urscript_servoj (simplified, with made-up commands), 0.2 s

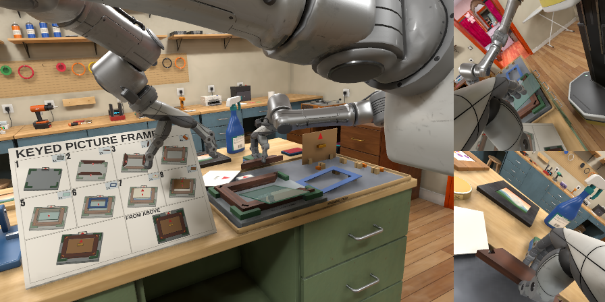R joints 56 25 -62 82 26 -73 69, 757 -53 919, 0 0 -100, 100 -3 0, 24, tips 15 30 134, 26 70 135, 6 70 135, -11 45 61. L joints 72 100 -79 124 133 -57 -69, 447 366 1068, 0 0 -100, 5 100 0, 104, tips 7 24 126, 25 -126 126, 7 -127 126, -11 -127 123. Torso joints 796. Base. Camera -189 577 1266, 86 -44 -26, -47 -88 -7
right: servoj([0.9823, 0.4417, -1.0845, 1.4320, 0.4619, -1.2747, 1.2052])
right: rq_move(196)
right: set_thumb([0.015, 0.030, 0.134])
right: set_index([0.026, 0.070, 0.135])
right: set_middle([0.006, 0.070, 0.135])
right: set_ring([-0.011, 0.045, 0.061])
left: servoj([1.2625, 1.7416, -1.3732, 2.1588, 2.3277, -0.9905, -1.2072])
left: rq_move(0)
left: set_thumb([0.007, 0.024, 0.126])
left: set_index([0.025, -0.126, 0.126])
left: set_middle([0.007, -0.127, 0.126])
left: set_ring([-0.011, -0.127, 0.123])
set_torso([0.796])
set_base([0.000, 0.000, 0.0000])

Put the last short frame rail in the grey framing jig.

right: servoj([0.9894, 0.5003, -1.0794, 1.5480, 0.5168, -1.2767, 1.1307])
right: rq_move(233)
right: set_thumb([0.018, 0.059, 0.124])
right: set_index([0.023, 0.054, 0.130])
right: set_middle([0.006, 0.056, 0.129])
right: set_ring([-0.011, 0.046, 0.060])
left: servoj([1.2615, 1.7409, -1.3740, 2.1597, 2.3259, -0.9884, -1.2070])
left: rq_move(1)
left: set_thumb([0.007, 0.025, 0.126])
left: set_ring([-0.011, -0.128, 0.122])
set_base([0.000, 0.000, -0.0001])
